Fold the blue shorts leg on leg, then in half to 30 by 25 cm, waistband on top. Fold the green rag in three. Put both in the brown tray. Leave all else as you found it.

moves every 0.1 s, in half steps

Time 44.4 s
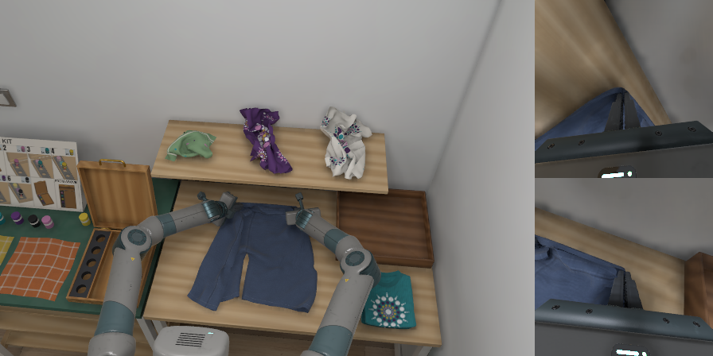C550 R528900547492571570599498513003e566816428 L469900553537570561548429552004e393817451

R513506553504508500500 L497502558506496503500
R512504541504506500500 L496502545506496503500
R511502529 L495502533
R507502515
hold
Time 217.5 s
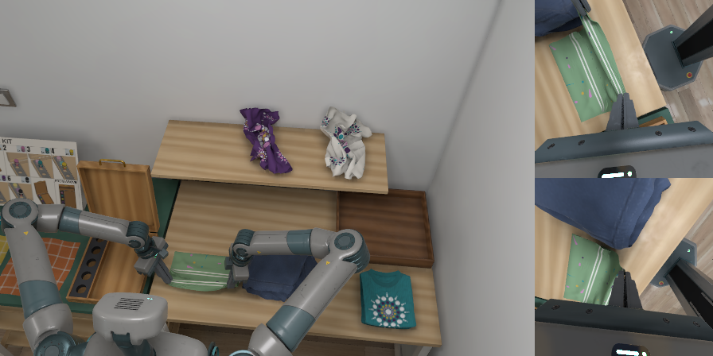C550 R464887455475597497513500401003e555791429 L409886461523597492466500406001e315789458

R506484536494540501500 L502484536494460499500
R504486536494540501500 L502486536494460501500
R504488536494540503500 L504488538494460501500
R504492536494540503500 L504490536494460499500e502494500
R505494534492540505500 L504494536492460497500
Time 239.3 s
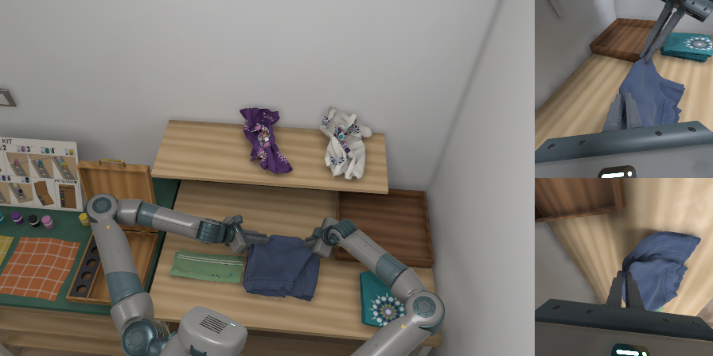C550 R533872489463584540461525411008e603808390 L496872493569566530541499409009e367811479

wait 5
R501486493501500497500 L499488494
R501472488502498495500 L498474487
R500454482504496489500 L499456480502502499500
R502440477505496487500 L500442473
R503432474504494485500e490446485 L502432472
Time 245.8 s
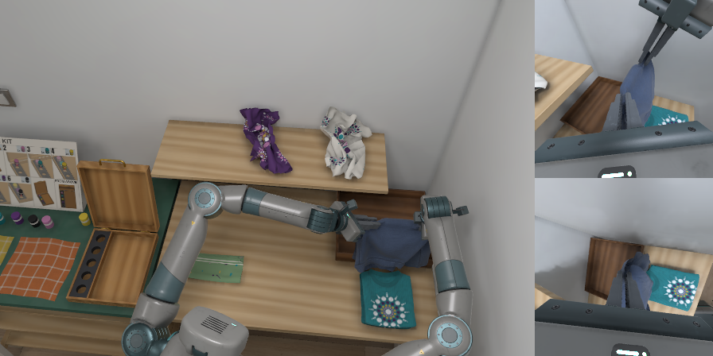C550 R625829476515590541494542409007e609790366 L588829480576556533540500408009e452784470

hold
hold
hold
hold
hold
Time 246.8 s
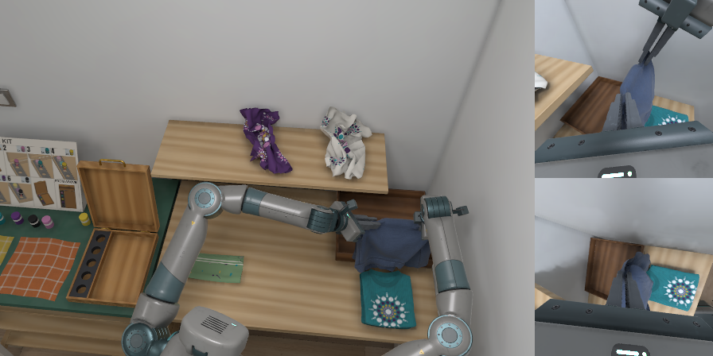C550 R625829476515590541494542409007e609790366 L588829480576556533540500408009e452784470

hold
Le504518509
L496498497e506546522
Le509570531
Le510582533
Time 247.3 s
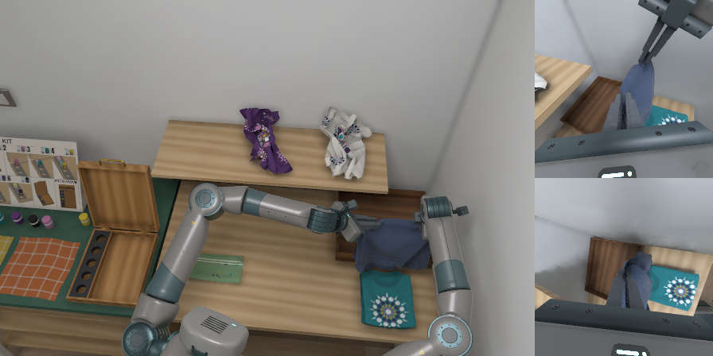C550 R625829476515590541494542409007e609790366 L588829480576556533540500408009e453790473

Le513590531
L495496498e515590526
Le519592522
Le523590515
Le525588510
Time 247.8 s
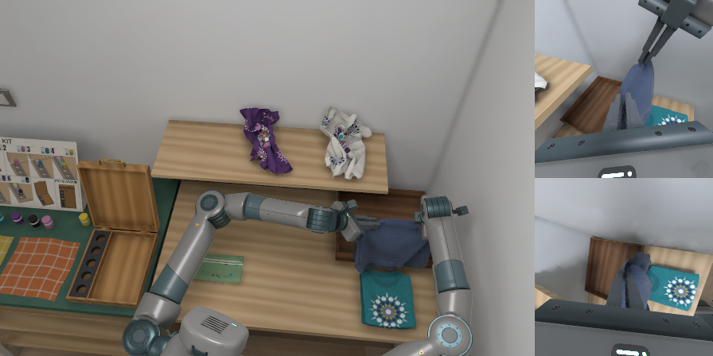C550 R625829476515590541494542409007e609790366 L588829480576557533540500408009e456808478

Le521570506
hold
L496496500
hold
hold
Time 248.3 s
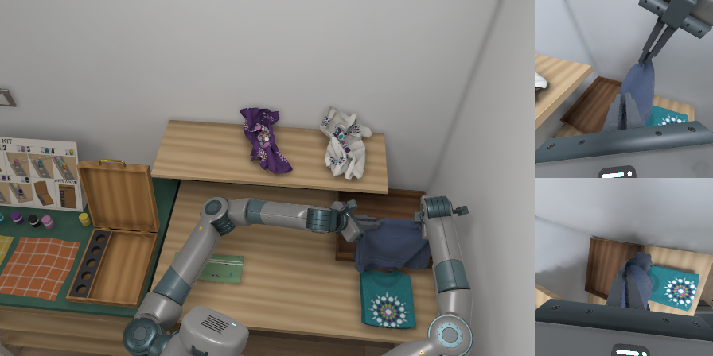C550 R625829476515590541494542409007e609790366 L588829480576556533540500408009e458816479

hold
hold
hold
hold
hold
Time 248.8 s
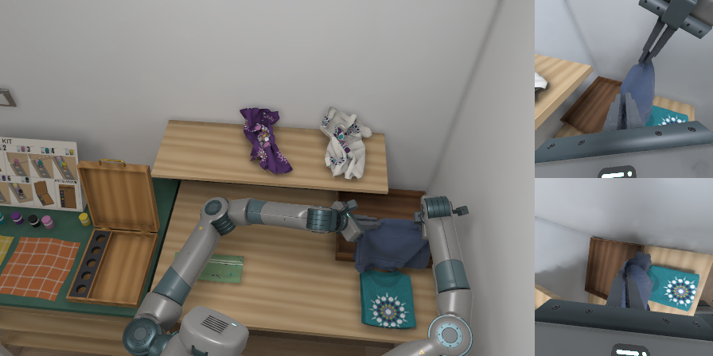C550 R625829476515590541494542409007e609790366 L588829480576556533540500408009e458816479

hold
hold
hold
hold
hold
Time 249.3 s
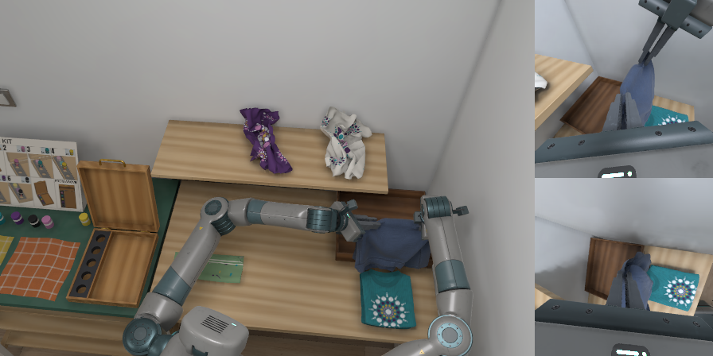C550 R625829476515590541494542409007e609790366 L588829480576556533540500408009e458816479

R497498499 L495498498
R496504500502500499500 L491504500501500497500
R491514500504500498500 L488514499
R487526502505500497500 L484528503502498495500
R485536505508500498500 L482538504504498494500
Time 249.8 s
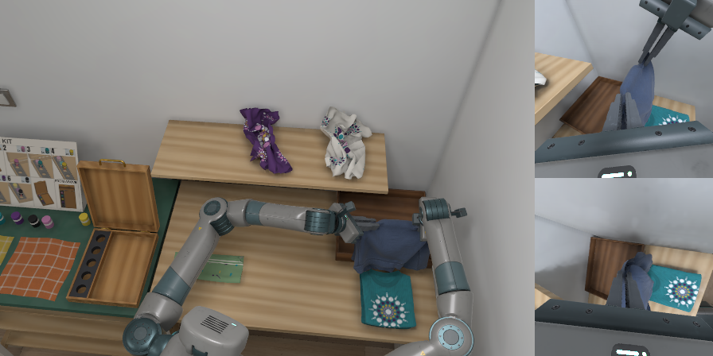C550 R624832476515590542494543410007e610792365 L587832480577555534540500408009e457819480

R484542508510500497500 L481542507503500492500
R484546508510500497500e513522489 L482544509505500491500
R487546511510500497500 L484544512505500491500
R489544514511500499500 L486544516505500491500
R494542521513500498500 L490542520505500488500
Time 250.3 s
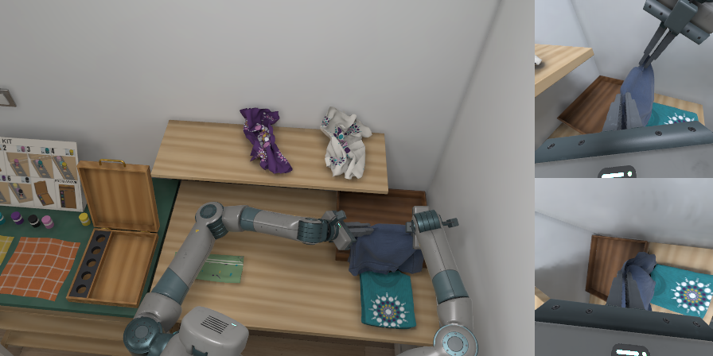C550 R621842479516586548494549413007e613796362 L584842482580549535541500409009e452829483

R498538528514500497500 L494538529505500488500
R500532536514498497500 L497532535505500488500e481548507
R502526541513498498500 L500526540505500488500e478540506
R502522546513500498500 L500522545505500488500e480538505
R502520546513500498500 L500520547505500488500e482536504
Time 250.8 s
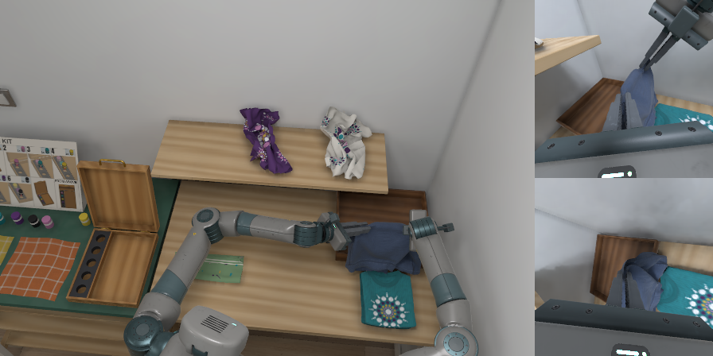C550 R622849486516581556495557418007e615801363 L584849490584540537541500409009e447839485

R502520546513500498500 L501520548505500491500
R502520546513498498500 L501520548505498491500
R504522545511500499500 L502522546
R503526543509500500500 L501526544
R502528541 L500530542500500500500
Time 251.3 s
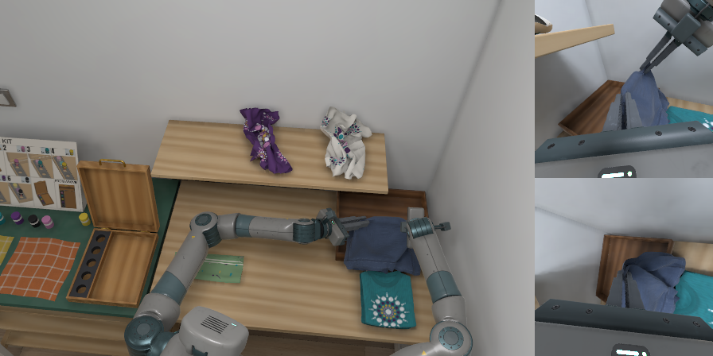C550 R623854496515577562495563423007e614806369 L586854500586535538541500409009e445845485

R502530541506498499500 L500532542
R502530541506498499500 L500532540499500503500
R501532539506500499500 L500530540
R501532539506500499500 L500532540499500503500
R501532539506500499500 L500532540
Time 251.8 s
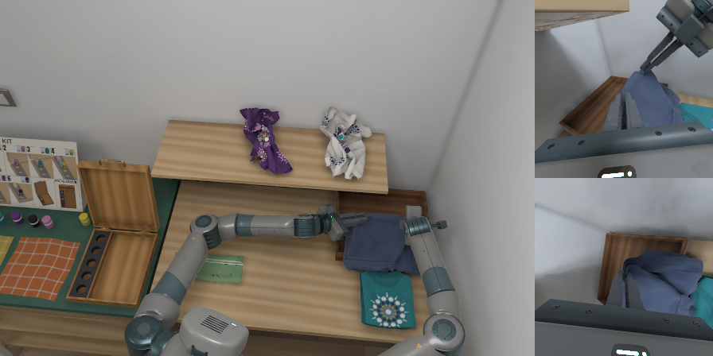C550 R624862505515575565496566425007e613811376 L586862509585536538541500409009e444848485

R502530541 L501532539499500503500
R502530541504500500500e482524545 L501530539499500503500e512496497
R502530541e479522548 L500530540498500505500
R501532539500500500500 L500530540498500505500
R501530539 L500530540498500505500
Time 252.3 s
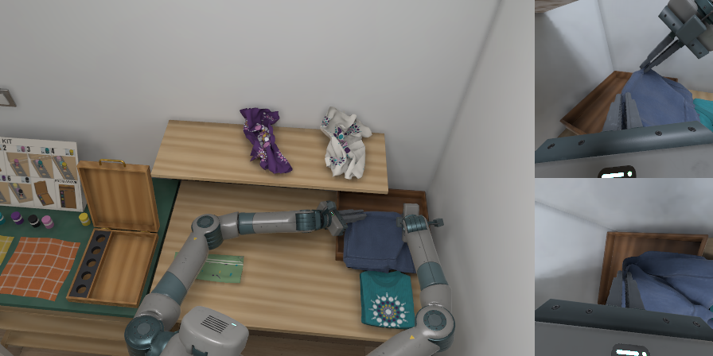C550 R625869514514574566496567426007e609815384 L587869518584539537540500409009e446847485

R502530541498498501500 L500532542498498505500
R502530541 L500530542498498505500
R503528538 L501530539498500505500
R501526535500500500500 L500526536498500505500
R502522532 L500522531498500505500
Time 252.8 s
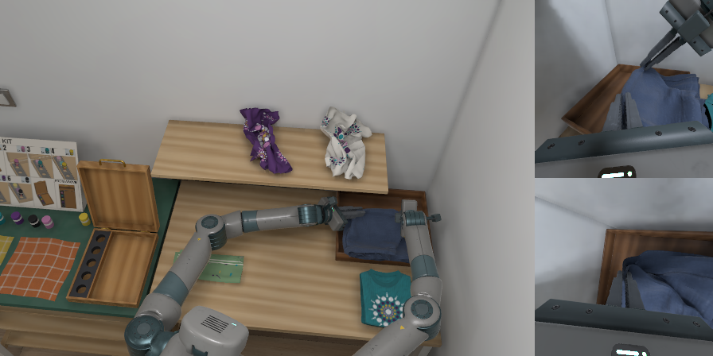C550 R626876523512575565496566425007e604821394 L588876527583543536540500409009e449846484

R501516524 L498516523
R499510516499500498500 L498510514
R499504507 L497504508499498503500
hold
hold
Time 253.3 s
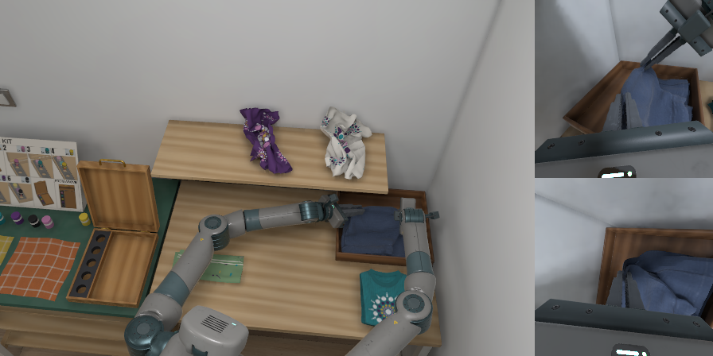C550 R626879527512575565496566425007e600824399 L589879531581545537541500409009e451846483

L495498498
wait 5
R498496496 L496498495
R500496491 L497498490500502500500 B502501501
R503496483 L501498484 B504501502
R504498476500502500500 L503498479 B507502503
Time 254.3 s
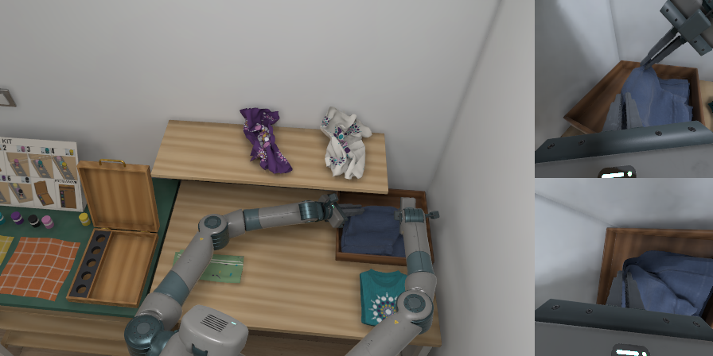C550 R626879527512575565496566425007e601824399 L589879531581545536541500409009e451846484

R507500468 L506500471500502500500 B508503504
R510498460500504500500 L509498463 B510503504
R509496454 L508496456500504500500 B512503505
R512496446499504498500 L512494450e509502496 B513504506
R515498442499504498500 L513498448500504500500e509502496 B514505507
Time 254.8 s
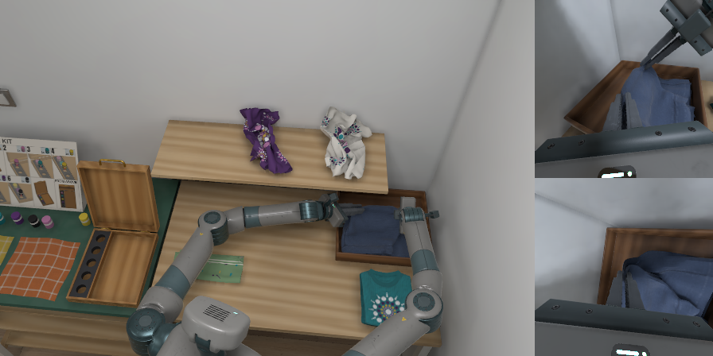C550 R626879528512575565496566425007e607822399 L589879532581545536541500409009e450847489

R514496440 L513498443500504500500 B514505507
R516496438500504500500 L513496441 B515505507
R515498436500504500500 L515498441500504500500 B515505507
R515498436 L515496441500504500500 B515505507
R515498439500504500500 L515498443 B514504507
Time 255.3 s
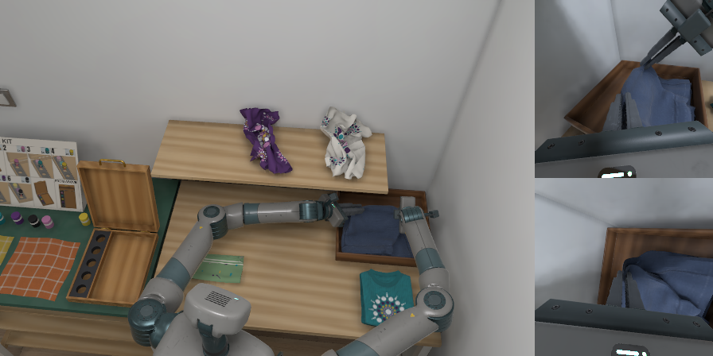C550 R626879528512575565496566425007e614820399 L589879532581545537541500409009e449849496

R513498440 L512496447500504500500 B513504507
R513496444500504500500 L511498450 B512504506
R511496450 L509496455500504500500 B511504505
R508496458e512492471 L508496462 B510503504
R507498465499502498500e509496479 L507496469 B508502504
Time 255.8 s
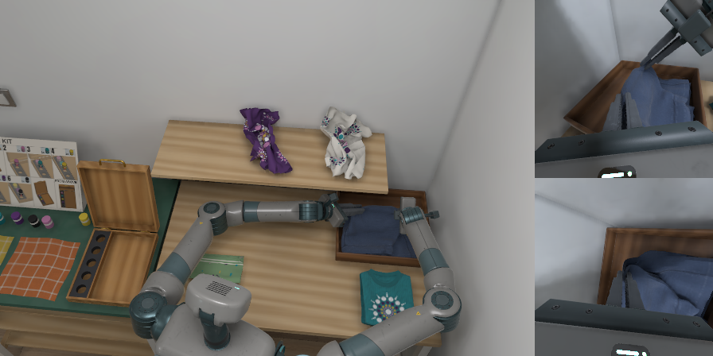C550 R626879527512575565495566425007e619819398 L589879531581545536541500409009e449851501

R506496472e507498484 L505498474 B506501503
R503496481e503502492 L501498482
R502494488 L499496487 B501501500
hold
hold
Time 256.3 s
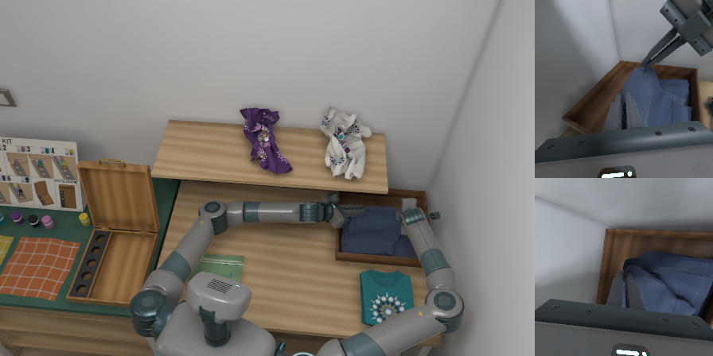C550 R627879526512575565496566425007e620818397 L589879530581545537541500409009e449852503

hold
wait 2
L496498500
hold
hold
R498502505 L497500503499500503500
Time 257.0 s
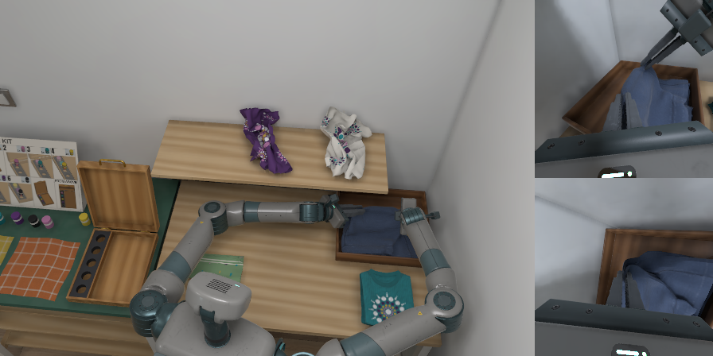C550 R627879526512575565496566425007e620818397 L589879530581545536541500409009e449852503

R498506512497500499500 L498504512498500505500
R498512522496500500500 L500510522497500508500
R499516529494500500500 L499516530497500510500
R500522532494500500500 L498520533496500510500
R501524534493502499500 L498522533496500510500
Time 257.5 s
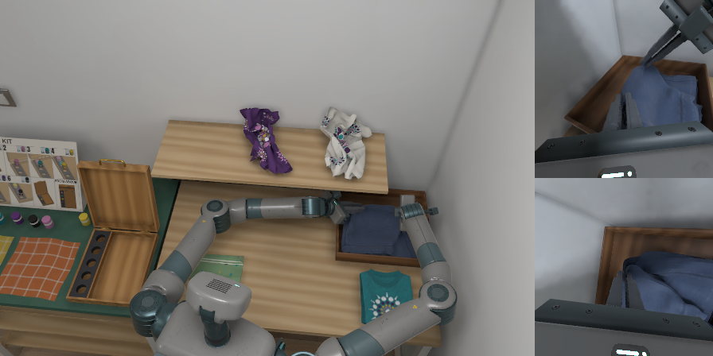C550 R627883532512578562495563422007e618820404 L590883536579551535541500409009e451849502

R501522534493502499500 L500522532496500512500
R501522534491500499500 L501522534496500512500
R501522534491500499500 L499520535496500512500
R501522534489500500500 L499522535494500511500
R501522534489502500500 L498522533494500511500
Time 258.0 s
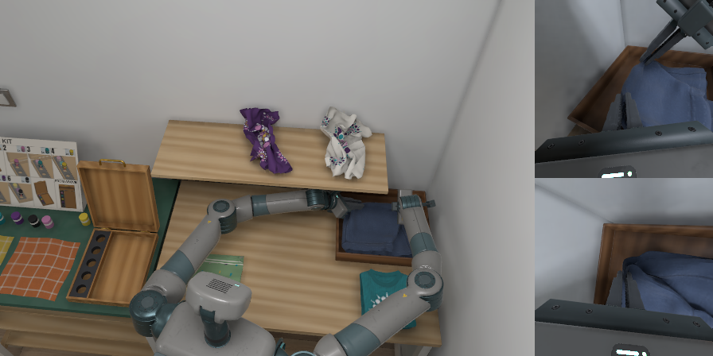C550 R628888539511582556495557418007e612822415 L591888543574559533541500409009e457846500

R503522533489502500500 L498524533496500512500
R503524533489500500500 L499526530496500512500
R503526529489500500500 L499528530496500512500
R501528523489500500500 L498528522496500510500
R500526515491502499500 L498526516497500510500
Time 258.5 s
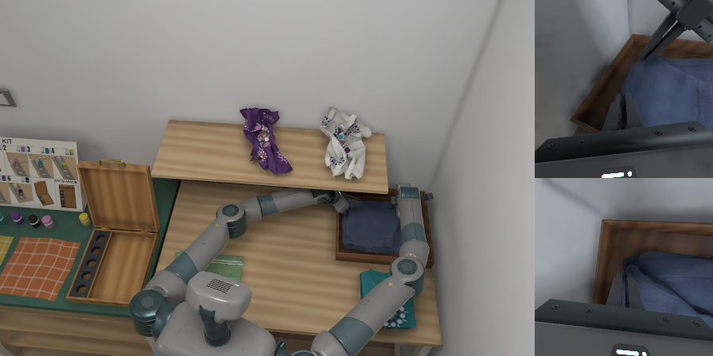C550 R628894546510587549494550413007e602827429 L591894550569566530540499408009e466846495

R499522509493502499500 L495522509499498507500
R498514505495500498500 L495516504499498507500
R498508501
hold
hold
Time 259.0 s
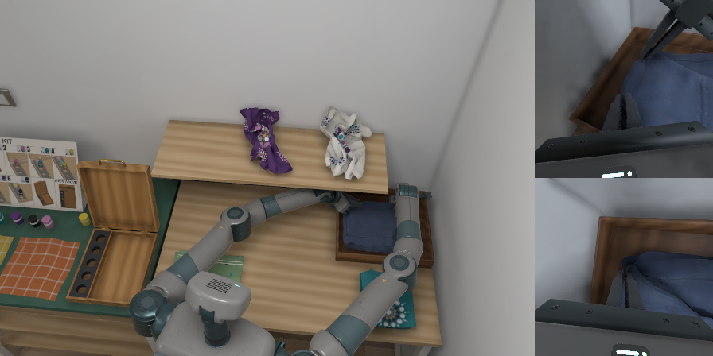C550 R628897547510588546494547412007e598830434 L591897551567568530541500409009e470847493

L497500497
hold
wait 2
R498498501500500500511 L494498502500500500510
R500496504500500500521 L493498505500500500520
R499494507 L493498509
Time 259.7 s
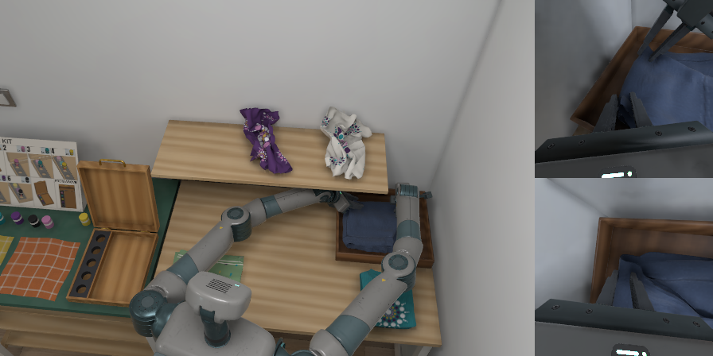C550 R629897548510588546494547412028e597830434 L591897552567568530541500409029e470847492

R496490510 L496496510
R497488514508500499500 L498492516
R497488520514500499500 L501488519501500502500
R501480519519500499500 L500478517
R499470513519500499500 L499468509
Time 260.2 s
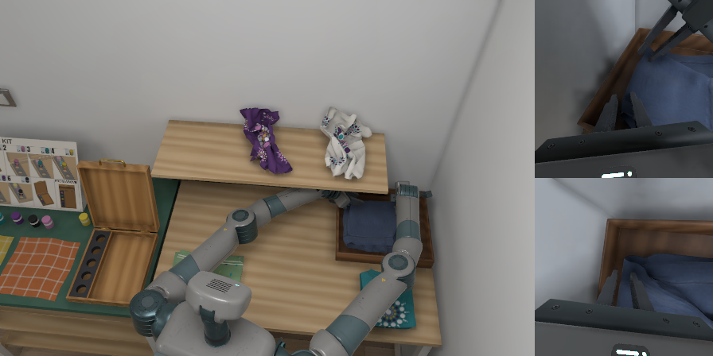C550 R629895552511584553495553416028e597831434 L592896556566569529541500409029e475845489

R497456499518500497500 L491458499502500495500
R494448485518500497500 L488450487506500487500e445490541
R491454473514500499500 L485456478507500484500
R491466467 L487466467506500487500
R491474456504500500500 L488472453506500487500
